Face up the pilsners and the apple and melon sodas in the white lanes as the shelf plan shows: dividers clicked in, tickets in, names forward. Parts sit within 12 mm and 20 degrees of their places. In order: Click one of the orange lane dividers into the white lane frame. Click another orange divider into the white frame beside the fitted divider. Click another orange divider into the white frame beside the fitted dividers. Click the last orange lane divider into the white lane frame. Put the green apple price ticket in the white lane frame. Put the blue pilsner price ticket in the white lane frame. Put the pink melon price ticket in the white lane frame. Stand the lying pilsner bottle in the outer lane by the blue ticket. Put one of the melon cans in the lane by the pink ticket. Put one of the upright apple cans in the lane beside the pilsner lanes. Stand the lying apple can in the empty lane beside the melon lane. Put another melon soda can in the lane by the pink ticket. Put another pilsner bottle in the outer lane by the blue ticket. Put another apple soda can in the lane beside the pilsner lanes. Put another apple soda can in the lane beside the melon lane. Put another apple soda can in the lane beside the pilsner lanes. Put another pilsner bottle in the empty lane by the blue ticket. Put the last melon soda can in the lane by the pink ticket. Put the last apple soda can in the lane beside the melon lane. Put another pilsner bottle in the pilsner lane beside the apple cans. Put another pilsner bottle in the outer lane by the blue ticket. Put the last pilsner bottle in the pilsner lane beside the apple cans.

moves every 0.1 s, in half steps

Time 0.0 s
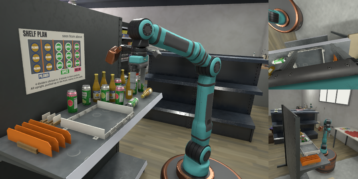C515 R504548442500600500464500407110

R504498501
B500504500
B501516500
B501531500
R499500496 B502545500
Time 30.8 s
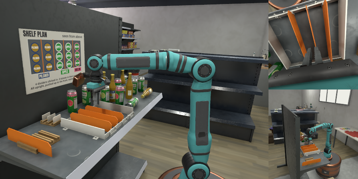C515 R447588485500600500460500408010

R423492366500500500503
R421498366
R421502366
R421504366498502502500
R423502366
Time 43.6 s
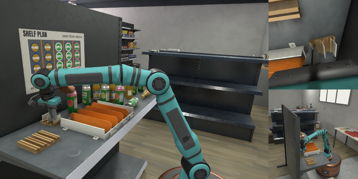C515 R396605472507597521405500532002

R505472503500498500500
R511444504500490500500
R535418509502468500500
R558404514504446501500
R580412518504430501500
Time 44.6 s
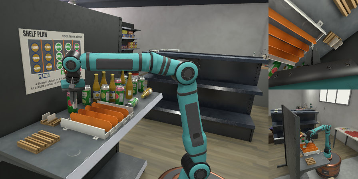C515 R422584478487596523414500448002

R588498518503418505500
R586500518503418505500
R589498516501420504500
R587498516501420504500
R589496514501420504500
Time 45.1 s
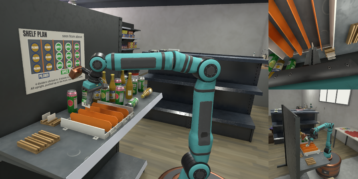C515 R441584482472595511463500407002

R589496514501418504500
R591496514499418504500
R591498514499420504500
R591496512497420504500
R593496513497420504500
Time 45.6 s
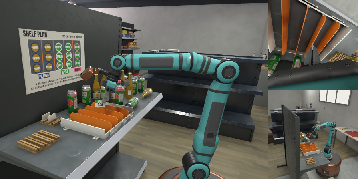C515 R461584485468594492527500404002

R593498513497418504500
R593500513497418504500
R596506511497418504500
R593514513498420502500
R587534512496426499500
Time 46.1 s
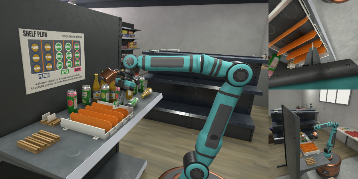C515 R483586488476593472579501439002

R575552511496436499500
R549568508498460498500
R526570503500482498500
R508550500
hold
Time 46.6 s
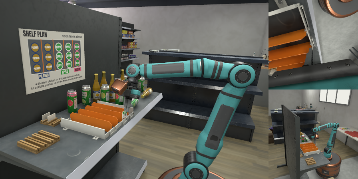C515 R491599490485593466591500459002

hold
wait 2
R502502500500498500500
R502508500
R502512500
R502512500
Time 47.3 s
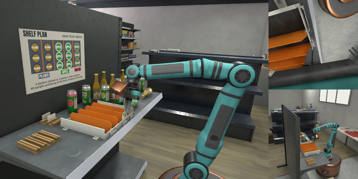C515 R491601490485593466592500460002

R500510502
R497506504
R499504506
R502502509
R504502509504500499500
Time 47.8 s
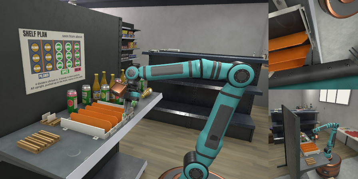C515 R490602491485593466592500460002

R501504504511500496500
R500506498518500493500
R501510496518500493500
R501512496515500495500
R501510496513500495500
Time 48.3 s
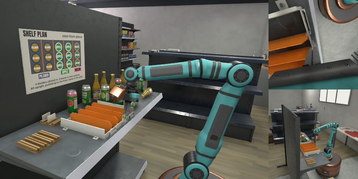C515 R490604490489596475592500460002

R501510496
R502510498
R502510498
R502508498
R502504498
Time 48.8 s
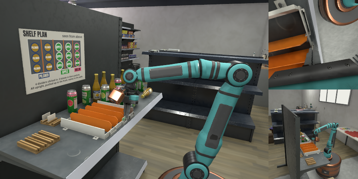C515 R490607490491597479592500460002

R502502500
hold
hold
R502500500500500500510
R502498500502500500508
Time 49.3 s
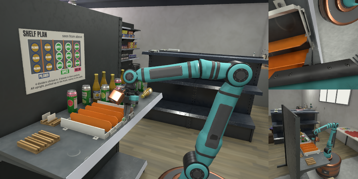C515 R490607490491597479592500460011

hold
hold
hold
R500496500
R500476500
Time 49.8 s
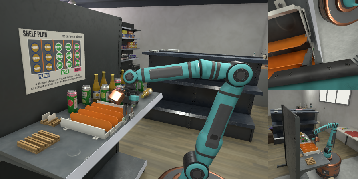C515 R490607490491598480592500460010

R502444498
R482418496
R449408492502498498500
R405426487505498497500
R373452482507496495500
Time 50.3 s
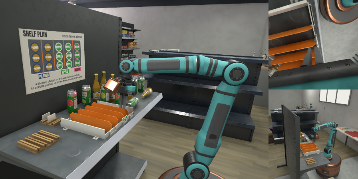C515 R482591489492598481592500460010

R355480479509496496504
R348496477509496496500
R348502477509496498500
R348504477509496498500
R349504477509496498500
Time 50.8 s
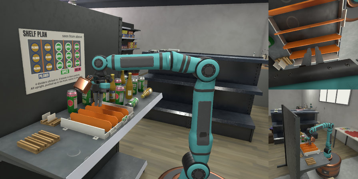C515 R448589484496599488593500463014

R348506477509496498500
R349506479509496498500
R349504479509496498500
R349502479509496498500
R349500479509496498500
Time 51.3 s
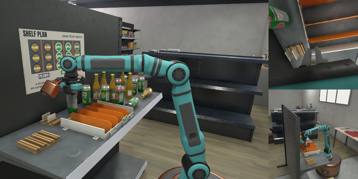C515 R413591479499600495594499466014

R359498481508496500500
R375498485508496500500
R411496488
R452496494
hold
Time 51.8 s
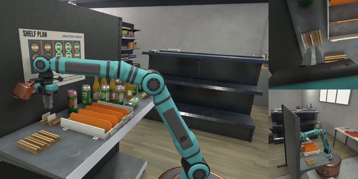C515 R387591475501600500595499468014

hold
hold
hold
R504530501
R506560501
